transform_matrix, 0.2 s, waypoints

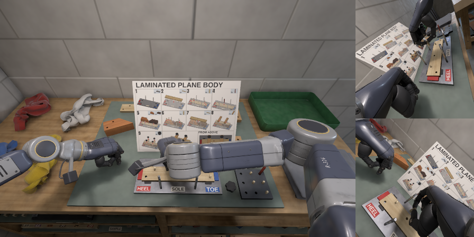R 405 40 132, 3 3 -100, 96 28 3, 0, tips 17 35 106, 20 53 109, 7 45 62, -10 43 56, -22 42 51. L 423 218 94, 6 -16 -99, -60 78 -16, 0, tips 21 -44 80, 17 -47 124, 6 -43 74, -10 -41 66, -22 -39 60. Base. Head 0 46. Camera 114 1 645, 69 0 -72, 0 -100 0
right matrix: -0.279 0.960 0.026 0.405 0.960 0.278 0.029 0.040 0.021 0.033 -0.999 0.132; gripper: 0.000; thumb: 0.017 0.035 0.106; index: 0.020 0.053 0.109; middle: 0.007 0.045 0.062; ring: -0.010 0.043 0.056; little: -0.022 0.042 0.051
left matrix: -0.797 -0.601 0.056 0.423 -0.601 0.782 -0.161 0.218 0.053 -0.162 -0.985 0.094; gripper: 0.000; thumb: 0.021 -0.044 0.080; index: 0.017 -0.047 0.124; middle: 0.006 -0.043 0.074; ring: -0.010 -0.041 0.066; little: -0.022 -0.039 0.060
base: 0.000 0.000 0.000
head: -0.001 0.802

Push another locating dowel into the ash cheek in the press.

right matrix: -0.276 0.961 0.031 0.403 0.961 0.275 0.035 0.084 0.025 0.040 -0.999 0.125; thumb: 0.019 0.046 0.101; index: 0.021 0.041 0.101
left matrix: -0.797 -0.601 0.056 0.423 -0.602 0.782 -0.160 0.218 0.052 -0.161 -0.986 0.095; thumb: 0.021 -0.045 0.081; index: 0.017 -0.048 0.125; middle: 0.007 -0.043 0.075; ring: -0.010 -0.040 0.066
